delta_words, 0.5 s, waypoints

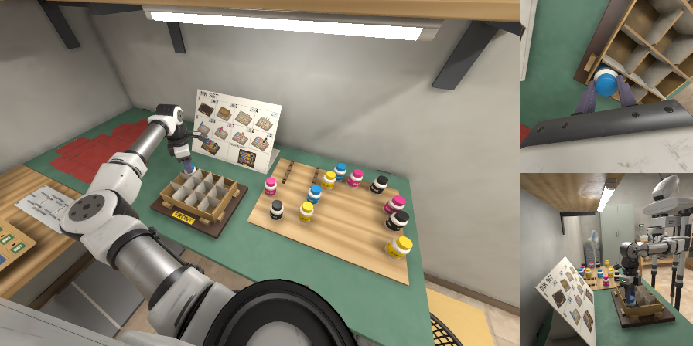R -285 516 538, 0 100 -1, 37 -1 -93, 35. Base. Head 14 46. Camera 615, 0 72 70, 100 0 0

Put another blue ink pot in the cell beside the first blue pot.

R open 19 B500500500
